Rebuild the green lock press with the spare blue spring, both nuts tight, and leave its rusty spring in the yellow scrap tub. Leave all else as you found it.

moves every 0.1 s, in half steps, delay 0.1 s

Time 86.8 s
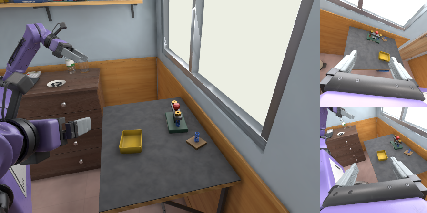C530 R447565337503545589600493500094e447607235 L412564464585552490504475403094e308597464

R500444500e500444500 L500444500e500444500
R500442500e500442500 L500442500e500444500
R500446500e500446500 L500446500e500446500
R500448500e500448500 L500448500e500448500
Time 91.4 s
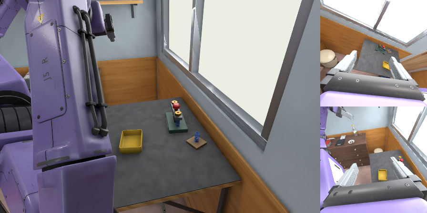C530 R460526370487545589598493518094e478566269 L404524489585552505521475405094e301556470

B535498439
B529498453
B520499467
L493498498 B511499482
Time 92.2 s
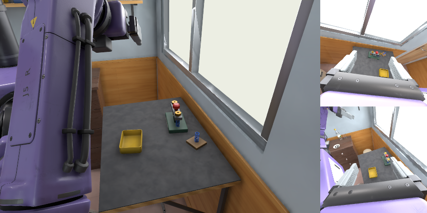C530 R476526363506545589600493497094e472566260 L445524491584552488501475403094e340556494

hold
L516518494502500506500 B500500500
L529536488505502512500
L555570475509504522500
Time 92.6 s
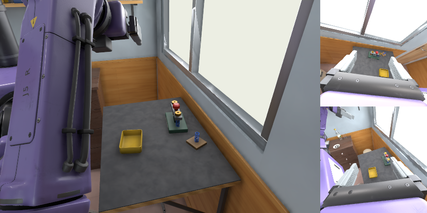C530 R476526363506545589600493497094e472566260 L445525491584553488501475403094e340556494

L580598467511506530489
L599620458512506538500
L609632454514508541483
L609636452514508541500
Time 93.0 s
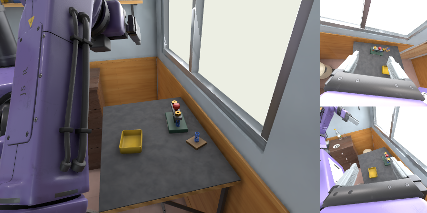C530 R476526363506545589600493497094e472566260 L456538486575565489502481402083e345550496

L609638452513510542489
L608636453513510542500
L608636453511510543490
L611636453513510542500e665448485
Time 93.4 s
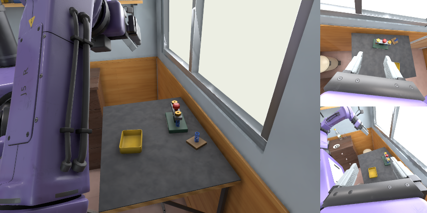C530 R476526363506545589600493497094e472566260 L473560478557581491500489401062e362537497

L609636452511510543490e679466473
L609634452511512543500e687486461
L609634452510512542493
L609634452510512542500
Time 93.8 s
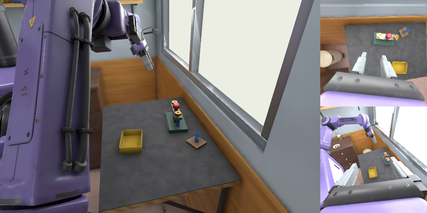C530 R476526363506545589600493497094e472566260 L490581471535593494496495400042e389530493

L609632452509512540500
L599618455508512539500
L586602459505510533500
L561574470504506523500
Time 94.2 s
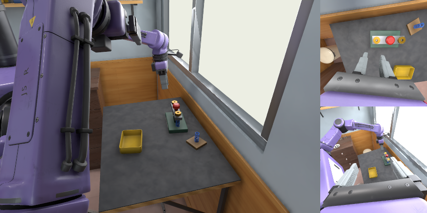C530 R476526363506545589600493497094e472566260 L507602463512599498490499400035e419536480

L541548480502504514500
L522524489
L512510495
hold
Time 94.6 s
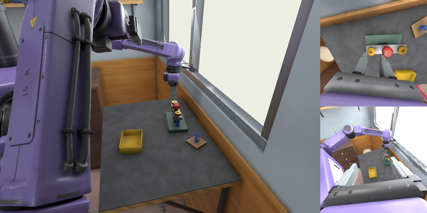C530 R476526363506545589600493497094e472566260 L516612459500600499487499401035e433544468

hold
L500500500501500501500
hold
hold
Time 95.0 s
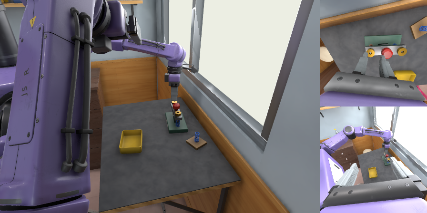C530 R476526363506545589600493497094e472566260 L516613459500600500487500401035e434545467

hold
L501506510500504500500
L503514519500508500500
L503528519
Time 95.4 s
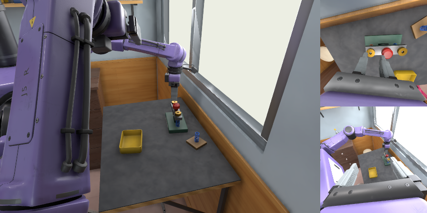C530 R476526363506545589600493497094e472566260 L516613459500600500486500401035e434545467

L503540513
L502542506
L501536501
L500526500
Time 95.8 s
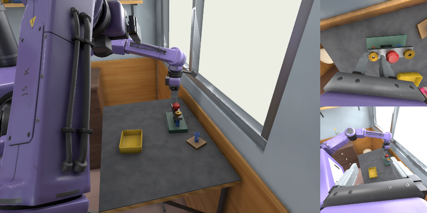C530 R476526363506545589600493497094e472566260 L517620461499600500483500401035e435549467

L500516500
hold
L500504500
hold
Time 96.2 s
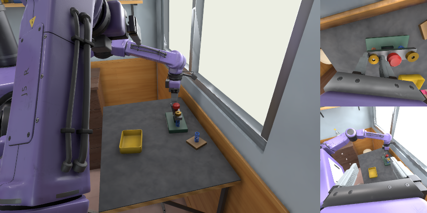C530 R476526363506545589600493497094e472566260 L517622461500600500484500401035e435550467

L499500499500502500480
hold
L499500501
hold
hold
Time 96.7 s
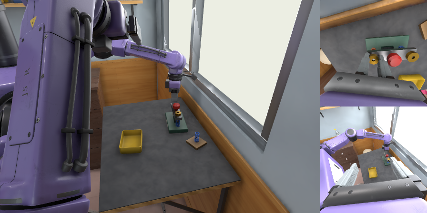C530 R476526363506545589600493497094e472566260 L517622461500600500483500401026e435550467

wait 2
L499500501500456500500e497496500
L500500500500410500500
L500500500500370500500
L500500500501356499500e502482490
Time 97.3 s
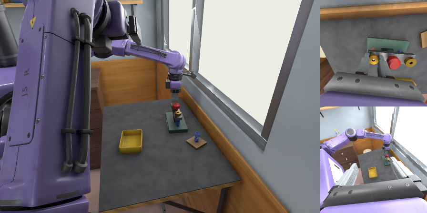C530 R476526363506545589600493497094e472566260 L517622461500600500509500400026e435550467

L500500500501352499500
L500500500500352500500
L500500500500352500500
L500500500500352500500
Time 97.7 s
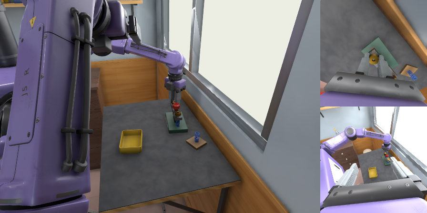C530 R476526363506545589600493497094e472566260 L517622461500600500579500439026e435547465

L500500500500352500500
L500500500500352500500
L500500500501354501500
L500500500501354501500e506486479
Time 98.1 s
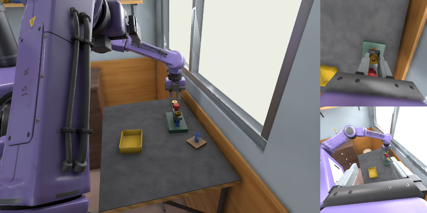C530 R476526363506545589600493497094e472566260 L517622461500600500599500516026e436543462

L500500500500354500500
L500500500500352500500
L500500500500352500500
L500500500500352500500
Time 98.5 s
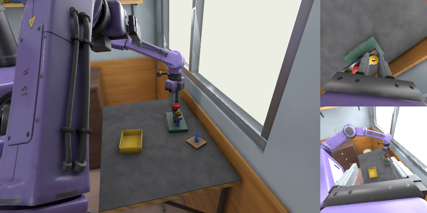C530 R476526363506545589600493497094e472566260 L517622461500600500557500582026e437540458

L500500500500352500500
L500500500500352500500
L500500500500352500500
L500500500500354500500
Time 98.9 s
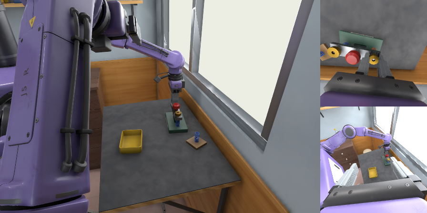C530 R476526363506545589600493497094e472566260 L517622461500600500478500598026e438538454

L500500500500354500500
L500500500500354500500e506498479
L500500500500352500500
L500500500500352500500
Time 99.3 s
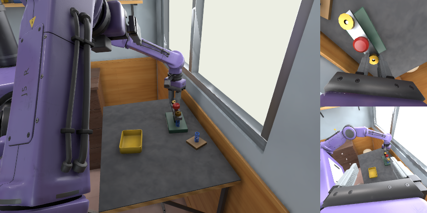C530 R476526363506545589600493497094e472566260 L517622461500600500414500552026e439536449

L499500501500352500500e505498485
L499500501500352500500
L499500501500352500500e500498497
L499500501500352500500
